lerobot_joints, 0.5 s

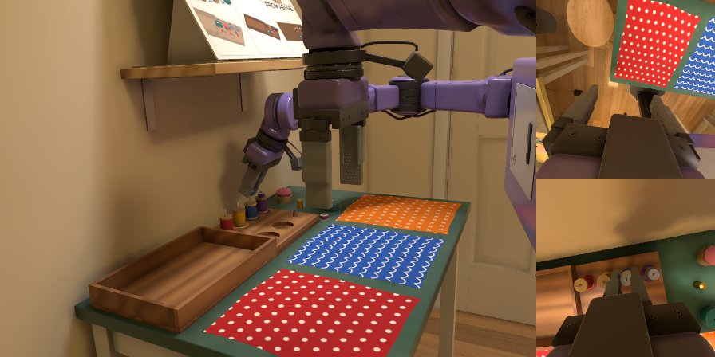R joints 91 38 88 87 -91 -87 89, 660 -184 94, 49 -9 -87, -16 -99 0, 20. L joints 157 66 49 128 -20 -115 82, 360 250 232, 0 0 -100, -17 -99 0, 94. Torso joints 647. Base. Camera 252 758 373, 34 -91 -24, -94 -34 -5
{"right_j1.pos": 90.7, "right_j2.pos": 37.9, "right_j3.pos": 87.7, "right_j4.pos": 87.3, "right_j5.pos": -90.5, "right_j6.pos": -87.4, "right_j7.pos": 88.6, "right_grip.pos": 21, "left_j1.pos": 156.8, "left_j2.pos": 66.1, "left_j3.pos": 49.1, "left_j4.pos": 128.0, "left_j5.pos": -20.0, "left_j6.pos": -115.4, "left_j7.pos": 82.5, "left_grip.pos": 100, "t1.pos": 647.1, "forward.pos": 0.0, "left.pos": 0.0, "turn_left.pos": 0.0}

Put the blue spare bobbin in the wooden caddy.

{"right_j1.pos": 88.8, "right_j2.pos": 37.7, "right_j3.pos": 88.4, "right_j4.pos": 87.0, "right_j5.pos": -92.3, "right_j6.pos": -86.8, "right_j7.pos": 88.6, "right_grip.pos": 18, "left_j1.pos": 156.9, "left_j2.pos": 66.2, "left_j3.pos": 49.1, "left_j4.pos": 128.0, "left_j5.pos": -20.0, "left_j6.pos": -115.4, "left_j7.pos": 82.5, "left_grip.pos": 100, "t1.pos": 647.0, "forward.pos": -0.2, "left.pos": 0.0, "turn_left.pos": 0.0}
